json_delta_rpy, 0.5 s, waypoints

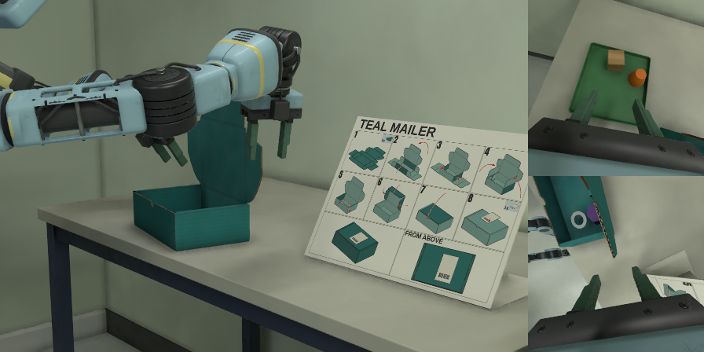R 645 -215 982, -3 17 -98, 100 1 -3, 56. L 629 284 898, 57 17 -81, 26 -96 -1, 61. Base. Camera -60 -1662 1235, 43 89 -18, 90 -44 -1

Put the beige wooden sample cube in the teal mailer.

{"right": {"position": {"x": 0.1, "y": 0.0, "z": -0.1}}, "left": {"position": {"x": 121.6, "y": 50.5, "z": -34.9}, "rotation": {"roll": 0.5, "pitch": -4.5, "yaw": 9.4}}, "base": {"forward": 0.0, "left": -0.1, "turn_left": 0.0}}
